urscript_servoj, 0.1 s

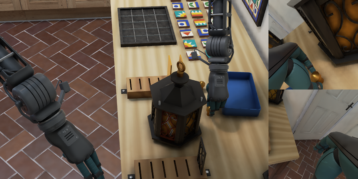R joints -45 15 0 119 13 -35 -4, 265 -260 1005, 1 0 -100, 98 17 1, 96, tips 15 -12 123, 21 106 124, 4 106 125, -13 107 122. L joints -6 45 -56 74 -7 2 37, 253 275 830, 1 -1 -100, -75 66 -1, 15, tips 18 -25 124, 15 -66 126, 7 -45 63, -10 -44 55. Torso joints 700. Base. Camera 733 -499 1752, -55 47 -69, 65 76 0
servoj([-0.7924, 0.2537, -0.0017, 2.0768, 0.2329, -0.6188, -0.0737]) # right
rq_move(0) # right
set_thumb([0.015, -0.012, 0.123]) # right
set_index([0.021, 0.106, 0.124]) # right
set_middle([0.004, 0.106, 0.125]) # right
set_ring([-0.013, 0.107, 0.122]) # right
servoj([-0.1102, 0.7820, -0.9724, 1.2852, -0.1276, 0.0436, 0.6430]) # left
rq_move(214) # left
set_thumb([0.018, -0.025, 0.124]) # left
set_index([0.015, -0.066, 0.126]) # left
set_middle([0.007, -0.045, 0.063]) # left
set_ring([-0.010, -0.044, 0.055]) # left
set_torso([0.700])
set_base([0.000, 0.000, 0.0000])

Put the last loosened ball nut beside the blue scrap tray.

servoj([-0.1225, 0.8252, -0.9716, 1.3564, -0.1169, 0.0117, 0.6515]) # left
rq_move(176) # left
set_thumb([0.016, -0.016, 0.124]) # left
set_index([0.015, -0.076, 0.126]) # left
set_middle([0.007, -0.044, 0.070]) # left
set_ring([-0.010, -0.041, 0.062]) # left
